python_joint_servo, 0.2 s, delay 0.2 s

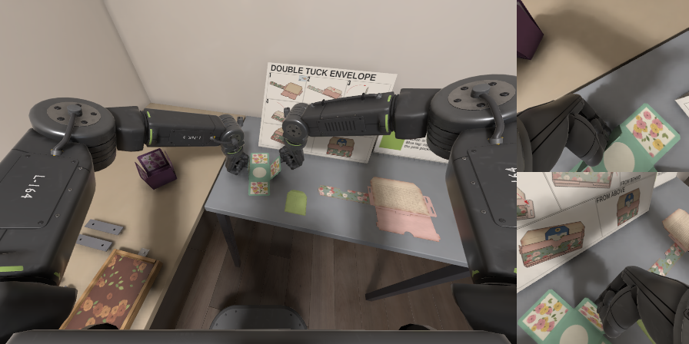R joints 102 23 -122 85 93 -60 153, 581 -80 52, 15 57 -81, 9 -82 -57, 0, tips 18 37 68, 14 40 105, 5 36 62, -8 33 56, -19 32 50. L joints 94 20 -118 80 -89 57 -30, 585 43 19, 12 -64 -76, -12 -77 63, 0, tips 18 -37 68, 14 -40 105, 5 -36 62, -8 -34 56, -19 -33 50. Torso joints 668. Base. Head 0 50. Camera 132 0 533, 64 0 -77, 0 -100 0
right.servo_j([1.775, 0.394, -2.137, 1.490, 1.630, -1.051, 2.662])
right.gripper.move(0.000)
right.move_thumb(0.018, 0.037, 0.068)
right.move_index(0.014, 0.040, 0.105)
right.move_middle(0.005, 0.036, 0.062)
right.move_ring(-0.008, 0.033, 0.056)
right.move_little(-0.019, 0.032, 0.050)
left.servo_j([1.641, 0.342, -2.059, 1.396, -1.559, 0.993, -0.518])
left.gripper.move(0.000)
left.move_thumb(0.018, -0.037, 0.068)
left.move_index(0.014, -0.040, 0.105)
left.move_middle(0.005, -0.036, 0.062)
left.move_ring(-0.008, -0.034, 0.056)
left.move_little(-0.019, -0.033, 0.050)
torso.move(0.668)
base.move(0.000, 0.000, 0.000)
head.move(0.002, 0.874)

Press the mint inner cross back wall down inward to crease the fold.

right.servo_j([1.788, 0.347, -2.130, 1.470, 1.657, -1.064, 2.679])
right.move_ring(-0.009, 0.033, 0.056)
right.move_little(-0.018, 0.033, 0.051)
left.servo_j([1.642, 0.343, -2.058, 1.397, -1.559, 0.994, -0.518])
left.move_thumb(0.018, -0.037, 0.067)
left.move_index(0.014, -0.040, 0.104)
left.move_middle(0.005, -0.036, 0.063)
left.move_little(-0.019, -0.032, 0.050)
